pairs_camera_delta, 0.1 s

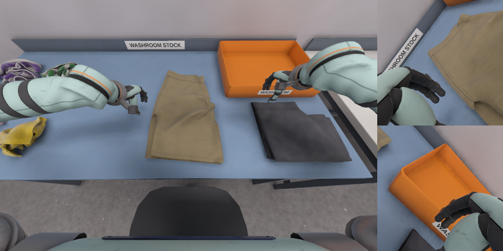R 290 -116 457, 0 49 87, 5 -87 49, 48, tips 13 9 105, 18 69 106, 3 70 105. L -174 -72 461, 0 49 87, -21 85 -48, 47, tips 13 -10 105, 18 -69 105, 3 -69 105. Base. Head 0 49. Camera 1274, 0 -49 -87

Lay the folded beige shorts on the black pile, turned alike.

R: position x=-40 y=+6 z=+4 rotation rx=+0.0 ry=+0.2 rz=+0.4 grip=+1 thumb thumb_x=+0 thumb_y=-1 thumb_z=+0 index index_x=+0 index_y=+0 index_z=+0 middle middle_x=+0 middle_y=+0 middle_z=+0 | L: position x=+8 y=-5 z=+9 rotation rx=+0.4 ry=-0.7 rz=-1.3 grip=+1 thumb thumb_x=+0 thumb_y=+1 thumb_z=+0 index index_x=+0 index_y=+0 index_z=+0 middle middle_x=+0 middle_y=+0 middle_z=+0 | base forward=+0 left=+0 turn_left=+0.0
